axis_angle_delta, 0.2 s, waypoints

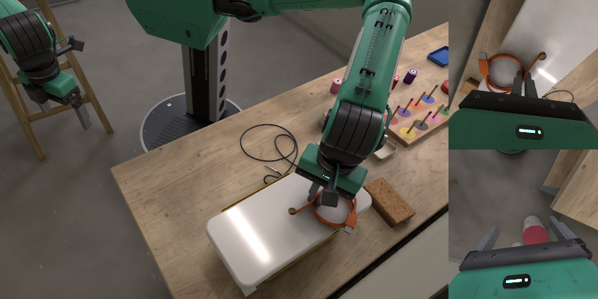R 629 15 125, 0 0 -100, 0 100 0, 110. L 578 606 105, 0 0 -100, -13 -99 0, 7. Camera 956 550 664, -58 -23 -78, -41 91 3

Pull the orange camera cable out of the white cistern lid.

right position: 0.0 0.0 0.0; rotation: 0.70 -0.71 -0.09 0.1
left position: 0.3 -0.2 1.2; rotation: -0.30 -0.95 0.07 0.1; gripper: 0.0
